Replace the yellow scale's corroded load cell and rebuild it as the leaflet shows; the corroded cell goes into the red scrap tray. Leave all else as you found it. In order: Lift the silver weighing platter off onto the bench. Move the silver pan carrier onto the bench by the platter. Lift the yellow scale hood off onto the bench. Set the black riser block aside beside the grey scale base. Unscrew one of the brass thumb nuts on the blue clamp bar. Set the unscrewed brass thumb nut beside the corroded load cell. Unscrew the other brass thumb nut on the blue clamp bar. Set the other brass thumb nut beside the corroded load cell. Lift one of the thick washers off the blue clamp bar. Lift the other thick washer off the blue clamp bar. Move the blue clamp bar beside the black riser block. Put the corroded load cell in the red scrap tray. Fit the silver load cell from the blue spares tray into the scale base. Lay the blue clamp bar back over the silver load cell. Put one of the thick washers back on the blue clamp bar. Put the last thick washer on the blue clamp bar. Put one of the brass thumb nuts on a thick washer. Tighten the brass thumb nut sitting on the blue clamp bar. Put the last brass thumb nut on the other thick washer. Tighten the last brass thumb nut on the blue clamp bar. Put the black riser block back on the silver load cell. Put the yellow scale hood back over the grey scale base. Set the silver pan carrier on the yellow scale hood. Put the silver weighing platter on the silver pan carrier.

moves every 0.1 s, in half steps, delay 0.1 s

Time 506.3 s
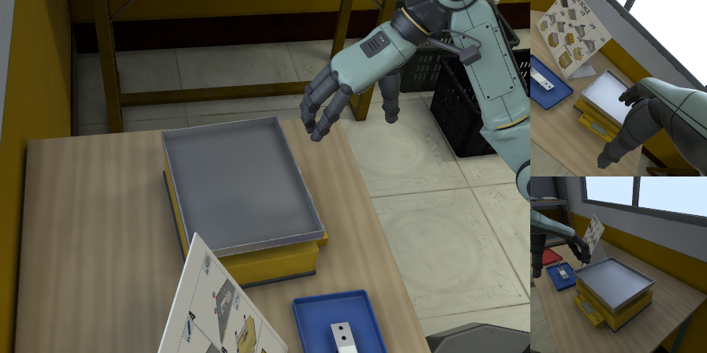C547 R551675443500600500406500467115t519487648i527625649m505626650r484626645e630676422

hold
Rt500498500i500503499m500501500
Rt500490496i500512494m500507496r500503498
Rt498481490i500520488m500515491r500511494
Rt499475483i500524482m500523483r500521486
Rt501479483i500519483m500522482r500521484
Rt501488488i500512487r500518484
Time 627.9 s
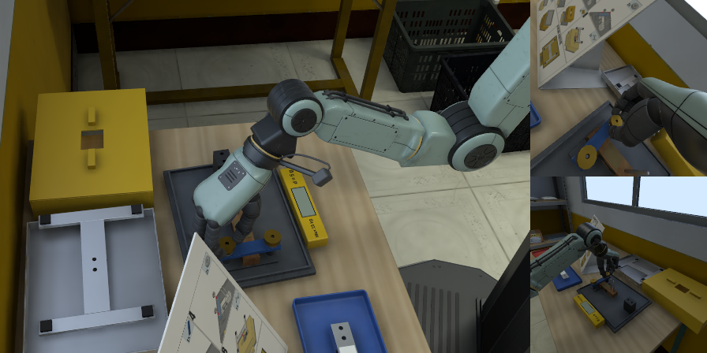C547 R502717411500600500425500434020t520536648i531575649m508575649r487552567e602686452

R498500500500430498500
R498500500500424498500
R498500500500420498500
R498500500500420498500
R498500500500418498500
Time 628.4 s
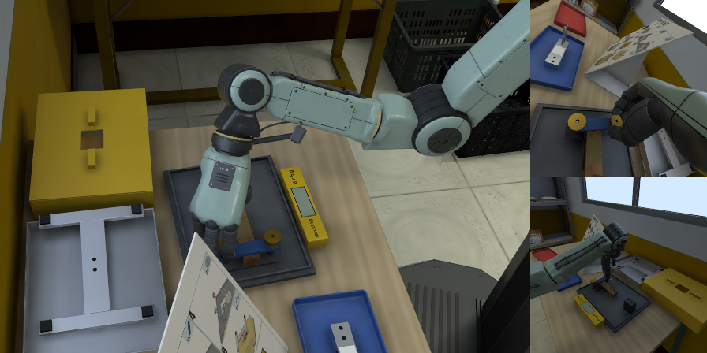C547 R502717411500600500489500401020t520536648i531576649m508575649r487552567e584677452

R498500500500416498500
R498500500500416498500
R500500500500428498500t499508498i499495499m500496499
R500500500500454500500t500501500i500499500m500499500
R500498500502492500500t500499500i500501500m500501500
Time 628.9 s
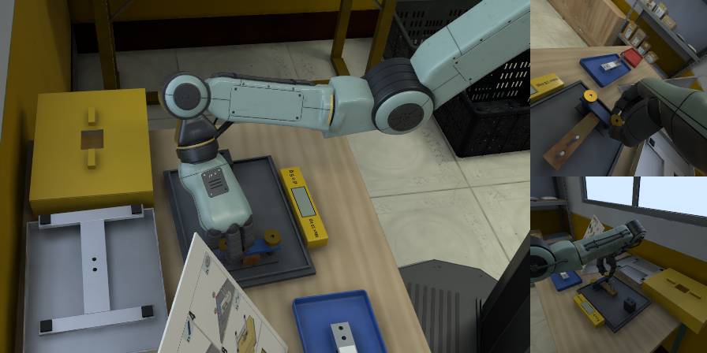C547 R502717411500600498554499416021t521536648i531577650m508575650r487552567e566663448

R500500502501538498500
R500502502501570498500t499499500i500501500m500501500
R502500501502582500500t500499500m500501500
R500500502500584500500t500497500i499502500m500502500
R502502501500582500500t500498500
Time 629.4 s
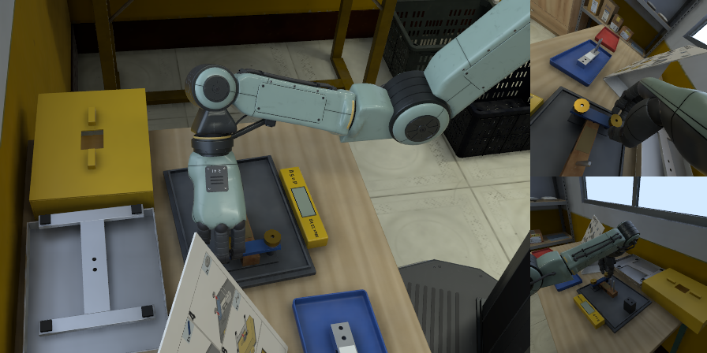C547 R502717411501600500496500400025t520533648i531579650m508578650r487552567e581676452

R502502500500582500500
R502500500500578500500
R502500500500574500500m500502500r500498504
R502502500500572502500t500499500m500503500r500499506
R502502500502570501500i500501500r500499506
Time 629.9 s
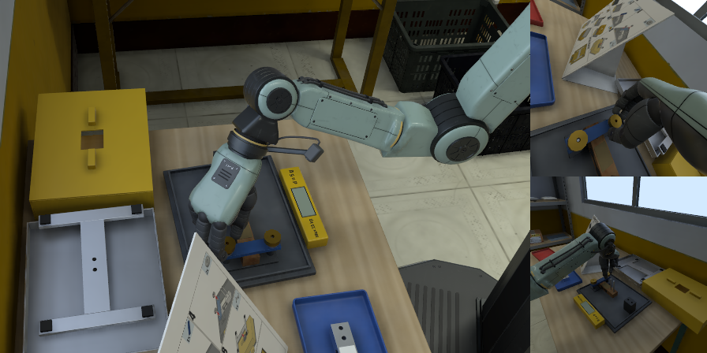C547 R502717412501600499430500429029t520532648i530580650m508580650r487550571e600685452

R501502498502566500500r500499507
R501500498500566500500
R502500500502566501500t499499501r500498505
R502502500502566501500
R501502498502566500500t499501500i500498500m500498500
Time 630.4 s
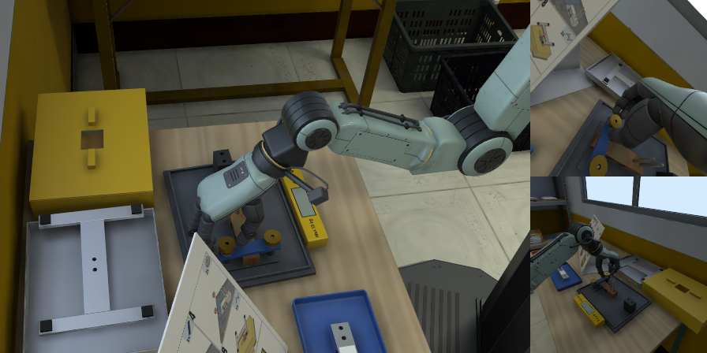C547 R502717411500600499401500485031t520531649i530581650m508581650r487548579e608688449

R500502498502568500500t500505500i500496500m500495500
R500500498502568500500t500506500
R501500498502554500500i500496500m500495500
R500500498502530500500t500499500i500496500m500496500
R500500500502494500500t501504499i500499500m500498500
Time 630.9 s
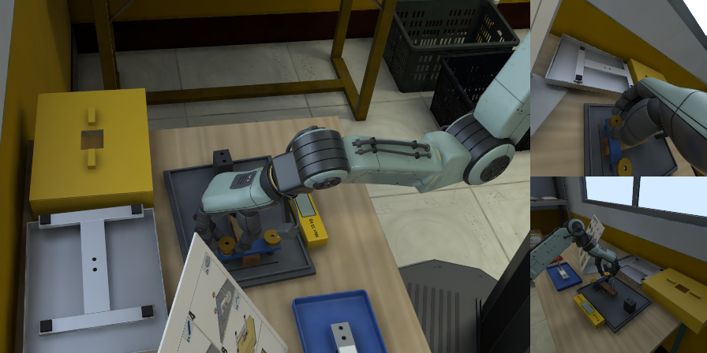C547 R502717411500600499407500536023t519534649i530576650m508576650r487548580e605686443

R500502502502458500500t502512497i500497499m500496498r500501497
R500502502500438500500t502518495i499495498m500494497r500500496
R500500502500432500500t501518495i499494498m500494497
R498500500500432500500m500493497r500500497
R498500500498434500500t500517495i499492498m500492497r500500497
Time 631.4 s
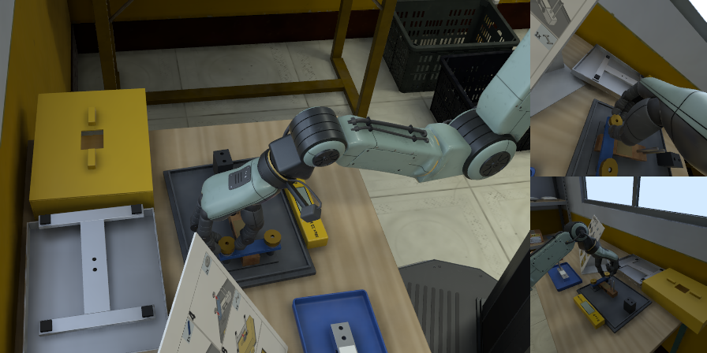C547 R502717411501600500401501483020t521537648i531576650m508575649r487548575e607688448

R498500500498434500500r500500497
R498500500498434500500r500501497
R498500500498432500500t500517495r500501497
R498500500500430500500
R498500500500430500500r500501497
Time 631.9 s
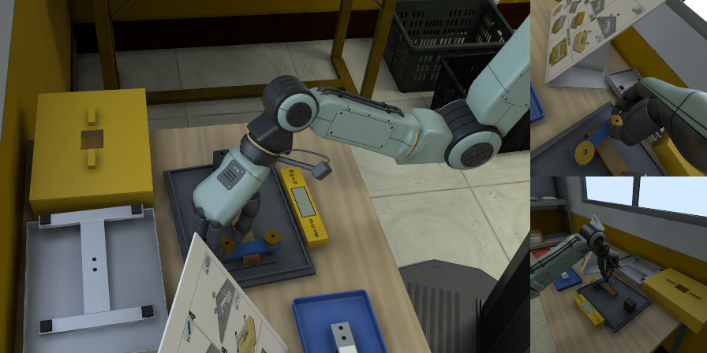C547 R502717411500600500432500427020t520537648i531576650m508575649r487549571e600685452

R498500500500426498500
R498500500500422498500
R498500500500420498500r500502498
R498500500500418498500
R498500500500416500500
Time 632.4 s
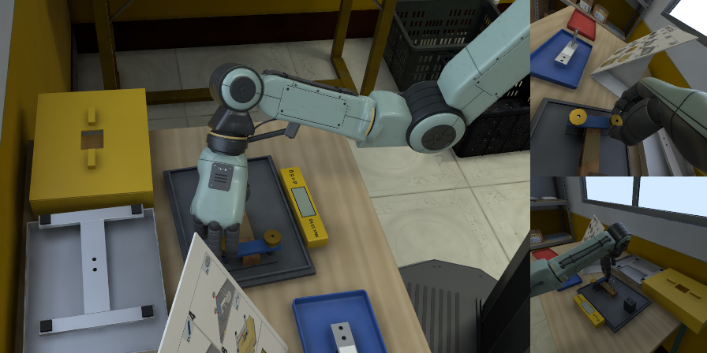C547 R502717411500600500500500400020t520537648i531576650m508575649r487552567e581675452

R498500500500414500500
R498500499500420498500t499512497i499494498m500494498
R498500500500446498500t500504499i500498499m500498499
R500498500t500499500i500501500m500501500
R500498500502524500500
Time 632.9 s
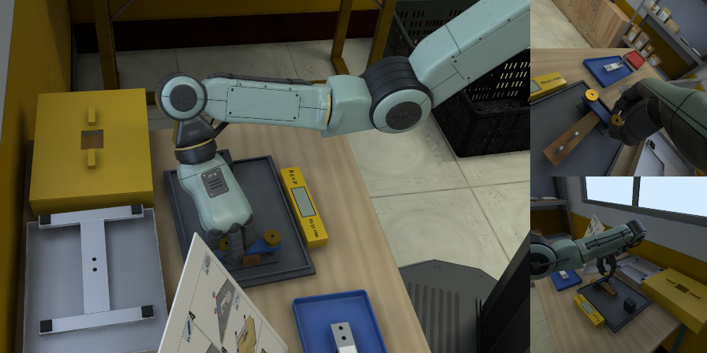C547 R502717411500600499553499415022t521536648i531577650m508577650r487552567e566663448

R500500500502562500500t500499500i500501500
R502500501500578500500t500499500m500501500
R502500501500584500500t500497500i499502500m500503500
R500502500500584500500t500496500i499503500m500504500
R502502500500582500500t500497500
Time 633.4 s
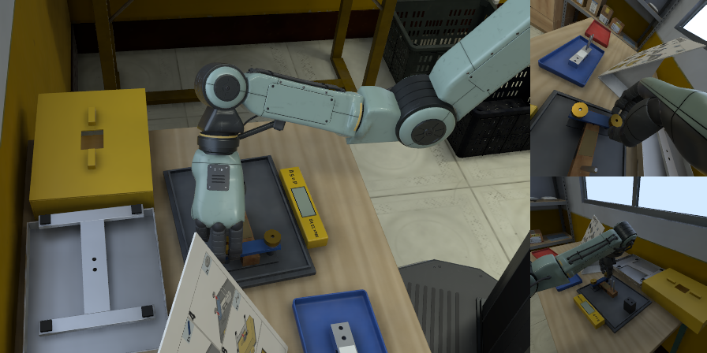C547 R502717411501600500485500401028t520533649i531580650m508580650r487552567e584678453

R502500500500580500500r500498505
R502500500500576500500m500501500r500498506
R502500500500574502500t499500500r500499506
R502502500500570502500t499499500r500499507
R502502500500566502500r500499506
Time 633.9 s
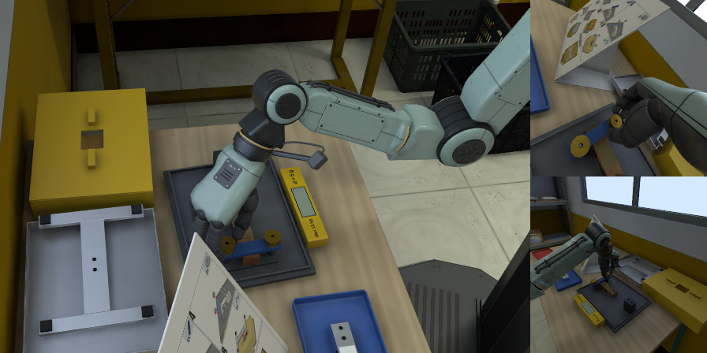C547 R502717411501600499423500437031t520531649i531582650m508581650r487550574e602686452

R500500500502566500500r500498505
R500500498502566500500
R501502498502566501500
R501502498502566500500t500502500i500498500m500498500
R501500498502566500500t500505500i500495500m500495500
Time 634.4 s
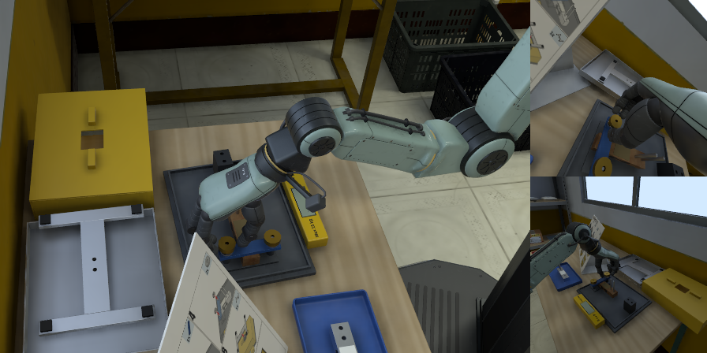C547 R502717411501600499400501496031t519531648i531581650m508581650r487548579e608688448

R500500498502568500500
R500502498502558500500t500504500i500495500m500495500
R500500498502536500500t500501500i500499500m500499500
R500500500502516500500t501508498i500497499m500497499r500501498
Rt502515496i499495498m500494497r500500496
